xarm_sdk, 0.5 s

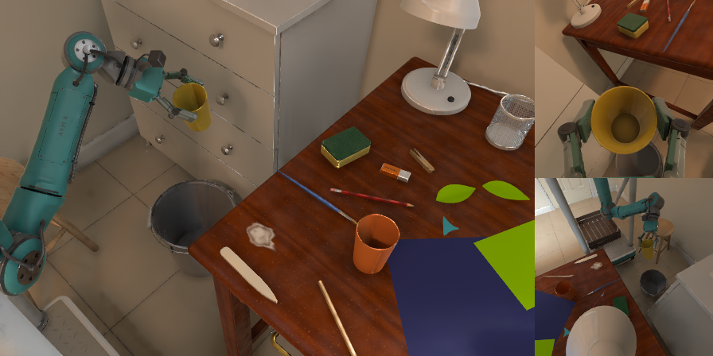R 812 41 868, 62 -56 -55, -77 -56 -29, 71. Camera 352 -590 1534, 47 43 -77, 68 -74 0
arm.set_servo_cartesian([812.4, 40.7, 867.7, -152.0, -51.2, -76.4])
arm.set_gripper_position(624)

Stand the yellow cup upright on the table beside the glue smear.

arm.set_servo_cartesian([788.5, -74.6, 899.9, -178.7, -52.8, -33.2])
arm.set_gripper_position(586)
